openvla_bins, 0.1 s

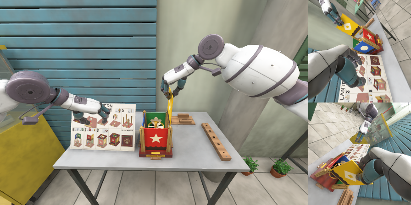R 84 -39 527, -5 66 75, -100 0 -7, 0, tips 22 46 153, 34 66 154, 9 64 155. L -287 88 503, -14 63 77, -93 17 -31, 50, tips 21 -23 153, 34 -93 155, 9 -94 155. Base. Head 0 29. Camera 589, 0 -88 -48

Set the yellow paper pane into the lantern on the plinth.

127 130 129 128 128 128 0 128 128 128 128 128 128 128 128 128 128 128 128 128 128 128 108 128 128 128 128 128 128 128 128 128 128 128 128 128 128
